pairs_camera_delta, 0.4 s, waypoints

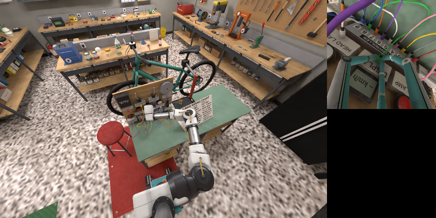R -153 26 1245, -8 8 99, -91 41 -10, 4, tips 0 -18 198, 6 1 200, -1 2 199. Base. Camera 1167, -1 -60 -80

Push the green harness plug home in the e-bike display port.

position x=-1 y=-2 z=+1 rotation rx=+0.3 ry=-0.2 rz=-0.1 grip=+42 thumb thumb_x=+0 thumb_y=+27 thumb_z=-10 index index_x=-40 index_y=-21 index_z=-24 middle middle_x=+35 middle_y=-21 middle_z=-22 | base forward=+0 left=+0 turn_left=+0.0
